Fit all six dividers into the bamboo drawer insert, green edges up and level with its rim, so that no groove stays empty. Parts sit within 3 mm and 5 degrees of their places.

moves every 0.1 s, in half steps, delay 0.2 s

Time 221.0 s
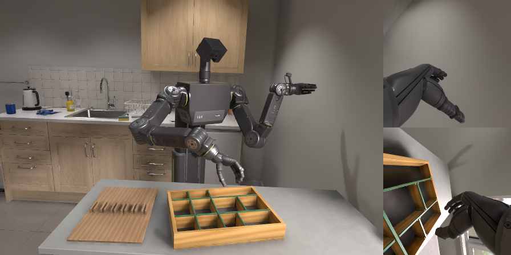C514 R539605459525583451592495538044t512511605i518568605m504568605r489568602l477570592e448574514 L665526585592497460460500408081t513510603i518411604m503410605r489410602l476412586e591599579

done
